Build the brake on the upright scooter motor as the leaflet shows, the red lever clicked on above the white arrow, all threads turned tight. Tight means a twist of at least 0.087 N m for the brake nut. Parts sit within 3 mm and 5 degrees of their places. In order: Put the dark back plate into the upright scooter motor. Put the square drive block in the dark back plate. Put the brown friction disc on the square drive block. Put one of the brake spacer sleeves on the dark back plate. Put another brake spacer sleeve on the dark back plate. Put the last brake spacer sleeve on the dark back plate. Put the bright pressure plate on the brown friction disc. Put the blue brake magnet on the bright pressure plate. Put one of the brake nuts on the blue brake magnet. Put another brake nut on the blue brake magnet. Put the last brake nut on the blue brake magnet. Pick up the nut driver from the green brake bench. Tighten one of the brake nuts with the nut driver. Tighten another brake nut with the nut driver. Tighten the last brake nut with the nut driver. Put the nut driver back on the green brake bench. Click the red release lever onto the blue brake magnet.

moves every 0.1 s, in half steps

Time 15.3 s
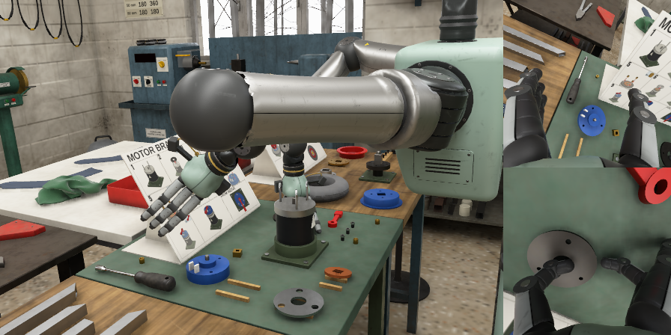C517 R525637566500600500534500406035t500473629i523603629m500526630r477603629e573523604 L455586479429562534525477594126t500576645i523426647m500426647r477426647e490524385

Rm500495500
Rm500495500
Rm500495500
Rm500495500
Rt500502500m500498500
Rt500504499i500497502m500496498r500497502
R501498502t500506499i500496504m500495498r500496504
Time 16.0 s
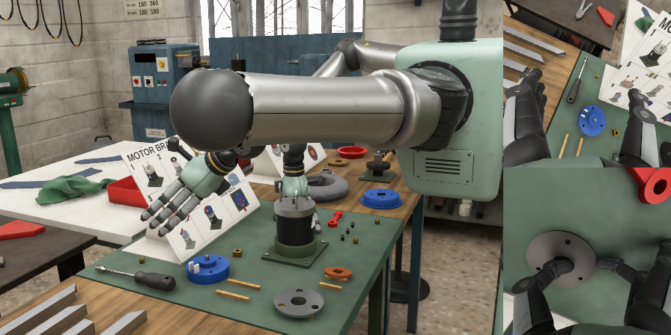C517 R525637565500600500534500406029t500472629i523602630m500519630r477602630e573523604 L455586479429562534525477594126t500576645i523426647m500426647r477426647e490524385

R501496502i500495504r500495504
Ri500496504r500496504
R502496499i500496503m500494498r500496503
R502496499t500505498i500495503m500493497r500495503
Rt500507497i500497503m500491496r500496503
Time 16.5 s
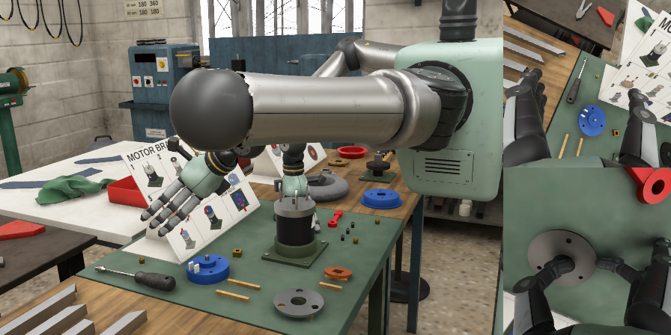C517 R525637565500600499534499406028t500473630i523596635m500519630r477596634e573523604 L455586479429562534525477594126t500576645i523426647m500426647r477426647e490524385

Ri500494504m500490496r500494504
Rt500508497i500493505r500494504
R501496502t500508496i500495504m500489495r500493504
R501494502t500509496i500494504m500488495r500494504
R501494502i500496503m500487494
R503492500t500510495i500498501
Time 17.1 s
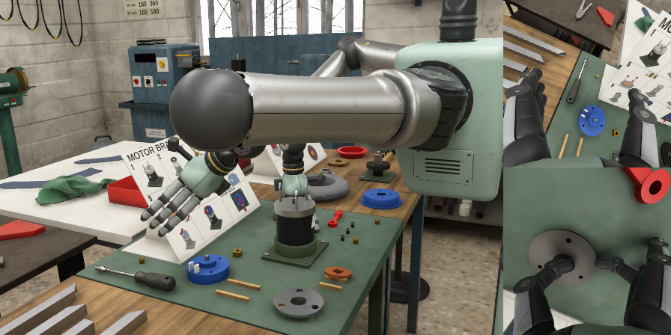C517 R525636565500600499534499406027t500473630i523591638m500519631r477591638e573523604 L455586479429562534525477594126t500576645i523426647m500426647r477426647e490524385

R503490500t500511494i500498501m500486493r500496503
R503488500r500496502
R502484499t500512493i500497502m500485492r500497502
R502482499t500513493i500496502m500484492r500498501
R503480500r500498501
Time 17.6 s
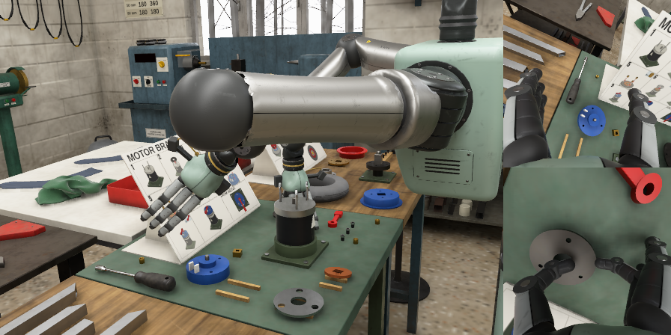C517 R525633565500600499534499406027t500473630i523588640m500518631r477586641e574521604 L455586479429562534525477594126t500576645i523426647m500426647r477426647e490524385

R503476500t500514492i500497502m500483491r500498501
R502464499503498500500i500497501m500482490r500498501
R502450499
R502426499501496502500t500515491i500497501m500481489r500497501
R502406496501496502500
